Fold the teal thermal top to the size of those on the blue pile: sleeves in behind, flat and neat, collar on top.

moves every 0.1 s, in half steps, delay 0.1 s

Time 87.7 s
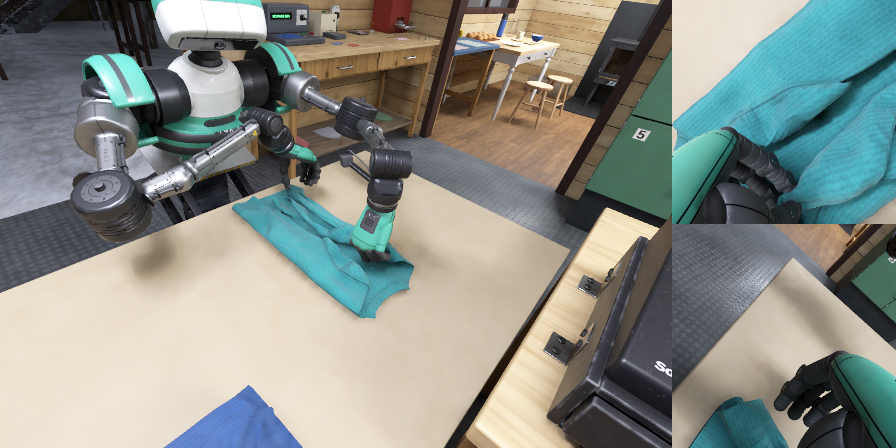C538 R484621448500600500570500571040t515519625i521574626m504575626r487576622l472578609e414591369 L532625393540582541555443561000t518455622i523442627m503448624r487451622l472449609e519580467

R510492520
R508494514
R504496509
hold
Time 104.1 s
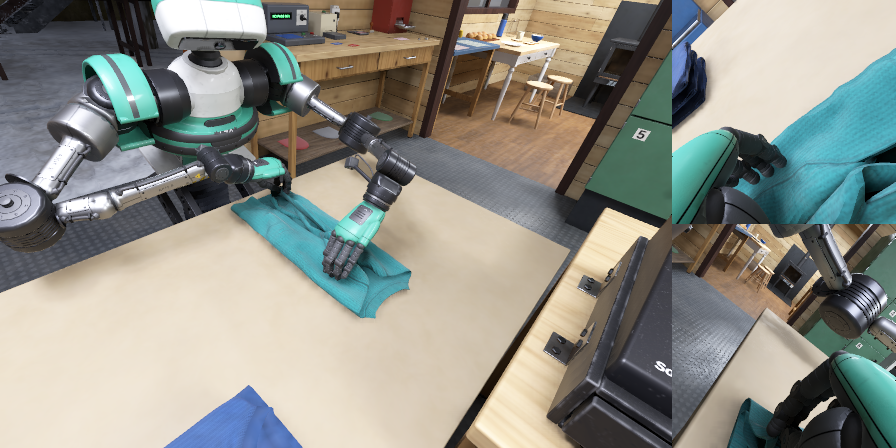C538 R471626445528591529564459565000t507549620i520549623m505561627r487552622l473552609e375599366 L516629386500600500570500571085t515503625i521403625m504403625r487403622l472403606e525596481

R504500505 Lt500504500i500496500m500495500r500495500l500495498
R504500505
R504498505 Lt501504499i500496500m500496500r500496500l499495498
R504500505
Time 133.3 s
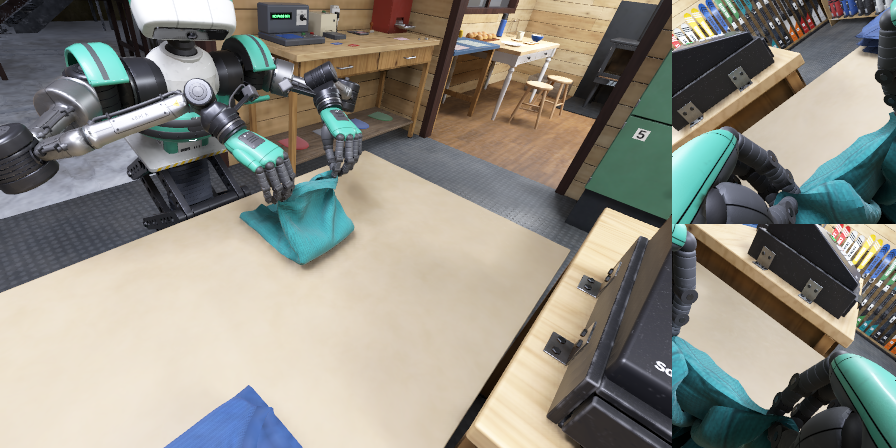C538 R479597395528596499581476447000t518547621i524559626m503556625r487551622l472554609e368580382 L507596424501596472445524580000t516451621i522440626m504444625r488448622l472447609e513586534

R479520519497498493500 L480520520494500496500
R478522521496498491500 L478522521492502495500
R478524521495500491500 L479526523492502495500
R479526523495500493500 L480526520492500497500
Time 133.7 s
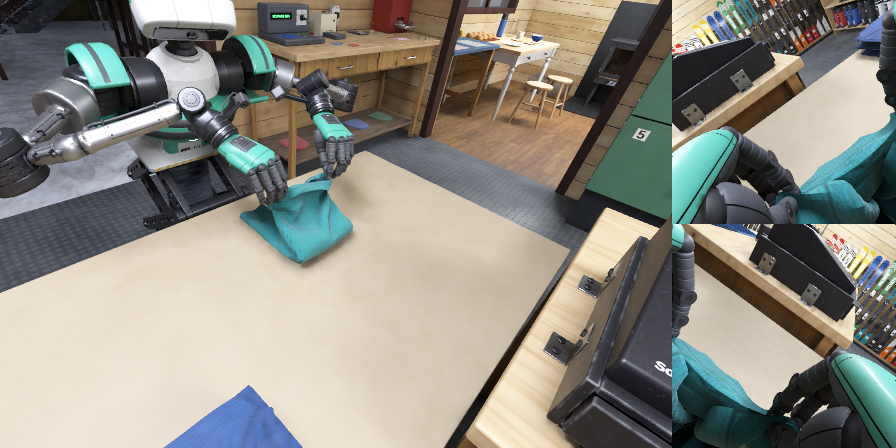C538 R475601399533594497580470448000t518547621i524559626m503556625r487551622l472554609e362583382 L503600427504594468447530579000t516451621i522440626m504444625r488448622l472447609e512589540

R479526523495500493500 L480528520492500497500
R478528521496498491500 L480530520493500494500
R479530519496498491500 L480530520493500494500
R481530518495500493500 L481528518492500497500
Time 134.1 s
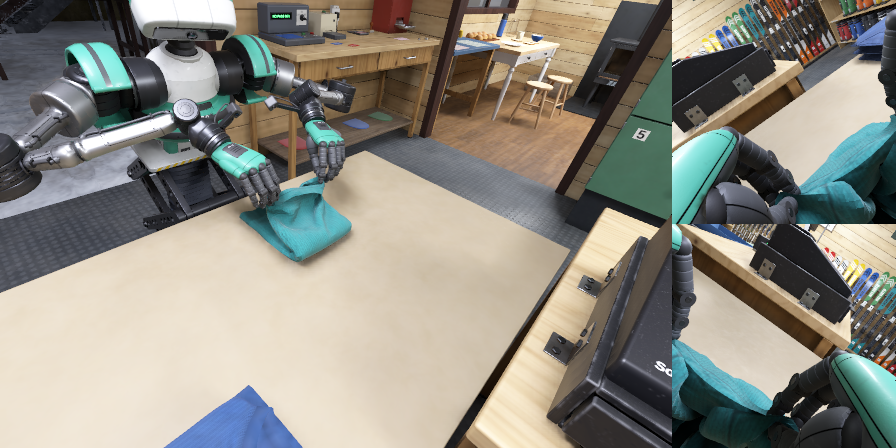C538 R471606404538592493578464450000t518547621i524559626m503556625r487551622l472554609e357586383 L499606432508592462448536577000t516451621i522440626m504444625r488448622l472447609e511591547

R483528517495500493500 L485528516492500497500
R484526515495500493500 L487528516494502496500
R485524512497500493500e481508505 L489526515494500496500
R489522511497500493500e484506504 L490524512494500496500
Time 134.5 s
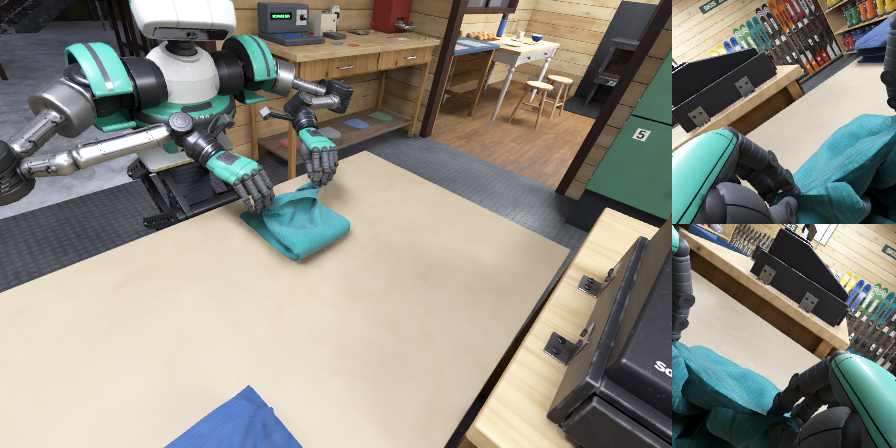C538 R467612407543590490576458451000t518547621i524559626m503556625r487551622l472554609e352590384 L496612435510590458449542576000t516451621i522440626m504444625r488448622l472447609e509593553

R491518510 L489520511494500496500
R493518509497500497500 L492516507
R494510507499500496500 L495510504497500499500
L497504503
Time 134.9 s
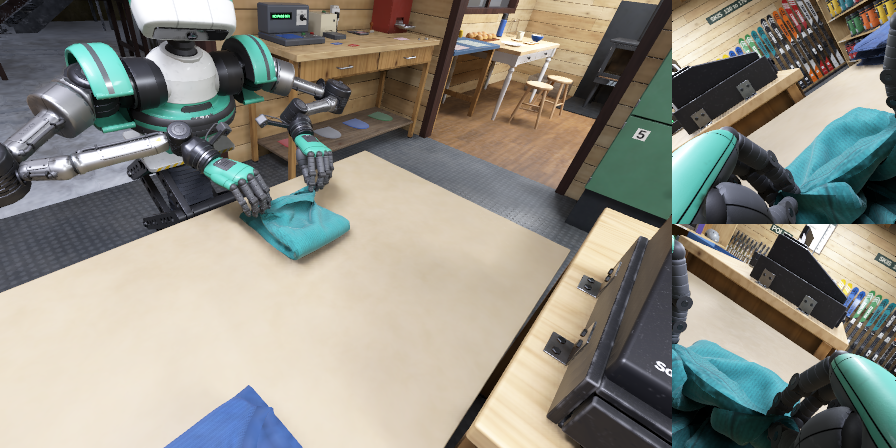C538 R466617409546588488575454452000t518547621i524559626m503556625r487551622l472554609e350591385 L494616437513588454451546574000t516451621i522440626m504444625r488448622l472447609e507595557

R498500501
hold
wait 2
L502500499
L502500499499500498500
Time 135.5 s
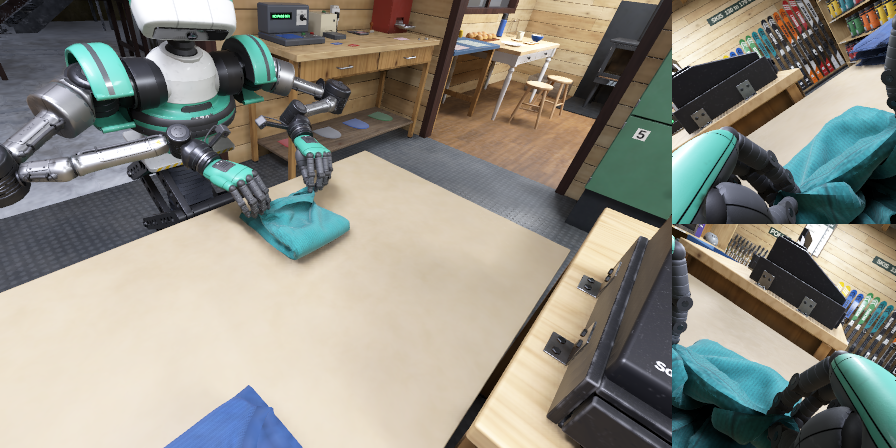C538 R465617409547587488574453452000t518547621i524559626m503556625r487551622l472554609e349592385 L493617437513588454451546574000t516451621i522440626m504444625r488448622l472447609e507595557

hold
hold
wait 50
R500502500497500497500 L501502502497500499500
R498506501496500495500 L500506504495500498500
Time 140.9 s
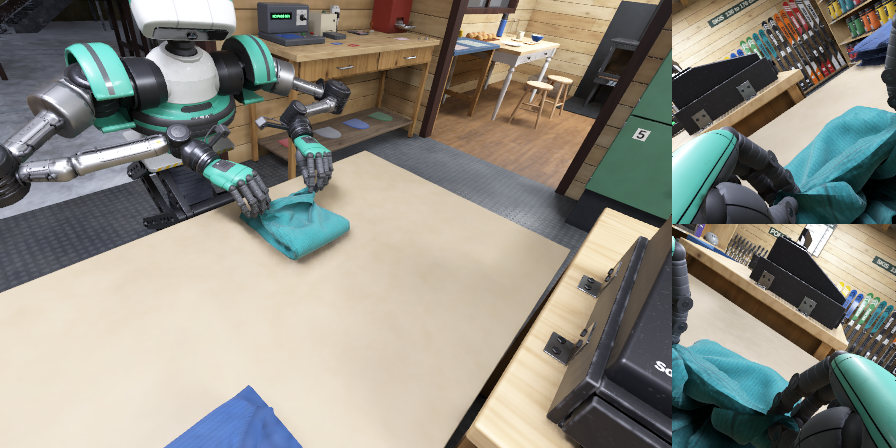C538 R465617409547587488574453452000t518547621i524559626m503556625r487551622l472554609e349592385 L494617437513587453451547574000t516451621i522440626m504444625r488448622l472447609e507595557

R496508501493500494500 L498510505493498494500
R497510503493502492500 L498512505493498492500
R499512503492502490500 L500512504493498492500e495502510
R499512503494502489500 L500512506491498493500
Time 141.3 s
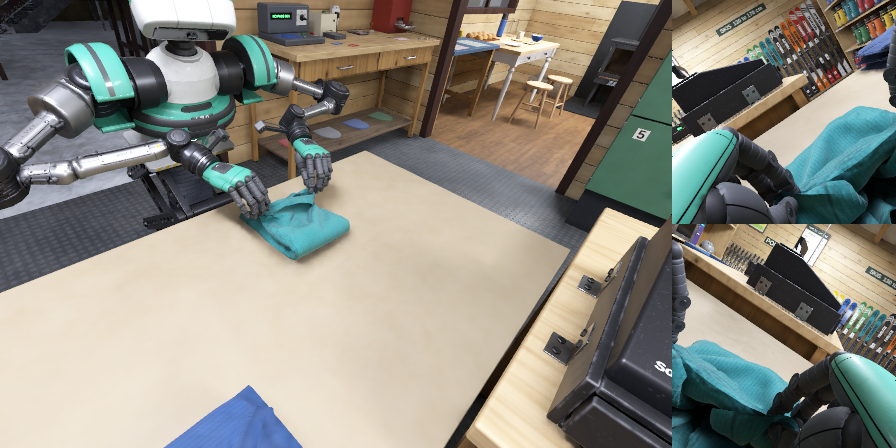C538 R465619409551585484572448454000t518547621i524559626m503556625r487551622l472554609e348593386 L494618438517585450452552571000t516451621i522440626m504444625r488448622l472447609e506596559

R497512503493502492500 L498512507491498493500
R497512503493502492500 L497514508493498492500
R497508503493500492500 L498510505493500492500
R498508501495500493500 L500506504493500494500
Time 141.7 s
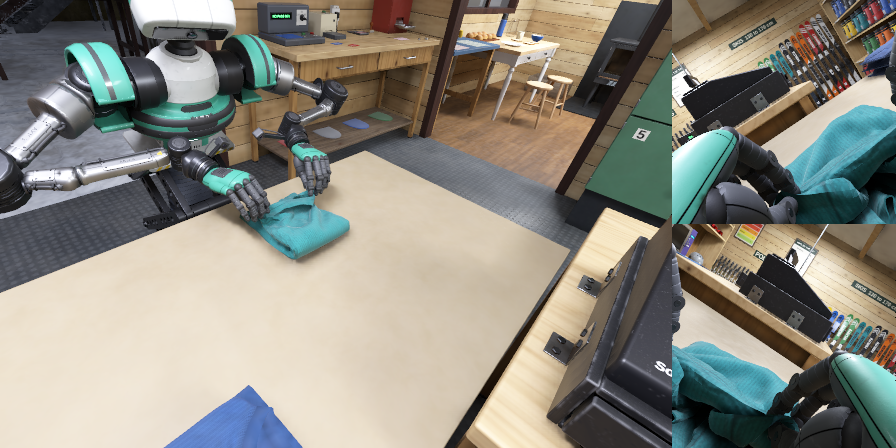C538 R465621410556580479568441456000t518547621i524559626m503556625r487551622l472554609e347596387 L493621439522581445454558567000t516451621i522440626m504444625r488448622l472447609e504597561

R498504501 L499504503
hold
hold
hold
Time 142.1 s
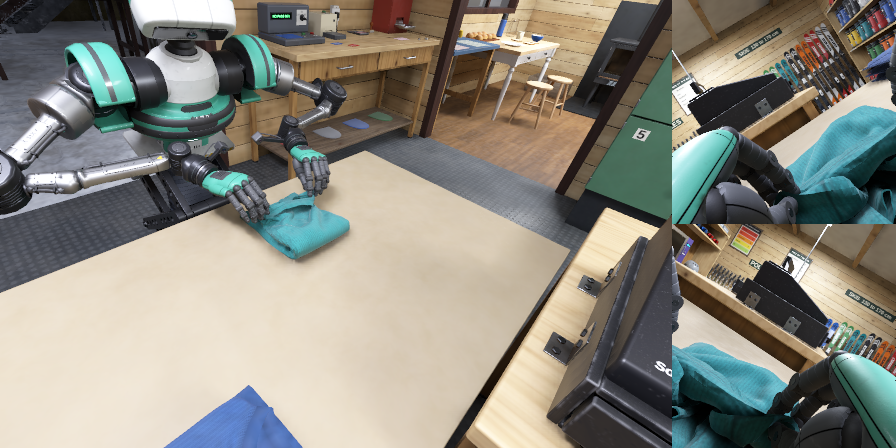C538 R465622410558578477566439457000t518547621i524559626m503556625r487551622l472554609e347598388 L493622439524578443456561566000t516451621i522440626m504444625r488448622l472447609e503598562

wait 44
R498498501505500509500t502525486 L501498502508500505500
R499496503509500518500t501518491i496483494m501493497r500502500l500501500 L499496503517500511500t500498499i498510496m500502498r500499500l500498500
R499496503511498524500t499499500i497495498m501502499r500508500l500506500 L498494501522502513500t499510502i499502498m500496499r500492500l499492500
R500498504514498525500t498490503i498499500m501502500r500507500 L497496499525502514500t499513504i499502499m500498500r500493500l499493500
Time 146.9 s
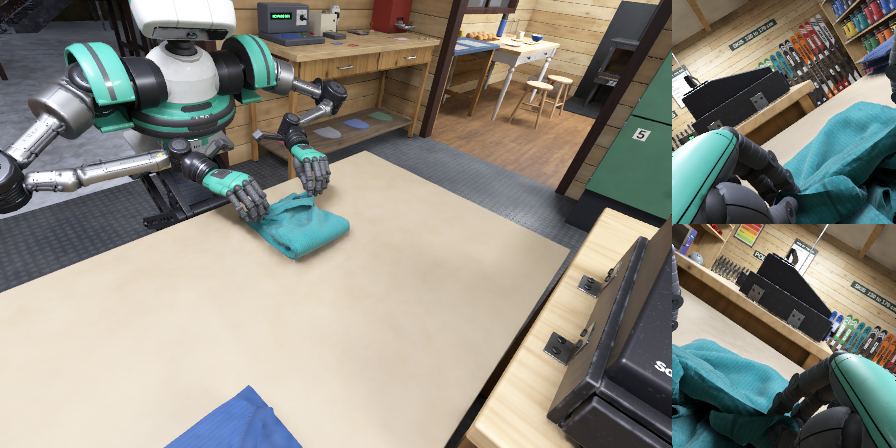C538 R464622410553582480570444455000t517547621i523559626m503556625r487552622l472554609e348596387 L493622439521582447454556569000t516451621i522440626m504444625r488448622l472446609e504597561

R501496504514498525500t498482503i499505499m501508500r500508499l499510500 L497496497525502514500t499519503i499495499m500493500r500493499l501489500
R503496503514498525500t498487503i499502500m500503501r500503500l500504500 L496496495525502516500t499513502i500496500m500496500r500495500l501495500
R508494503514498527500t499485501i500507500m500506500r500507500l500508500e534478487 L497494493525502516500t499512500i500491500m500492500r500491500l501492500
R510494505514498527500t500497500i500502500m500501500r500503500l501503500 L496494491525502514500t500502500i500498500m500498500r500495500l500498500
